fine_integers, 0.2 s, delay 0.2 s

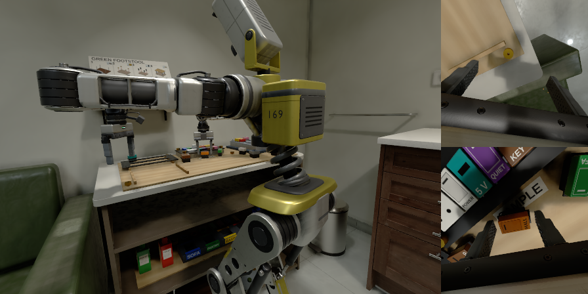R 554 -108 846, 0 0 -100, -59 -80 0, 63. L 403 364 927, 0 0 -100, -65 76 0, 110. Base. Camera -375 527 1075, 76 -62 -18, -64 -77 -4
55409,-10840,84618,29816,-9804,-14,6269,40300,36409,92659,10907,-29455,-6,11000,0,0,0

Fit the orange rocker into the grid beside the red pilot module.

55409,-10841,84618,29820,-9808,-5,3270,40302,36404,92659,10905,-29456,-6,11000,-1,4,1
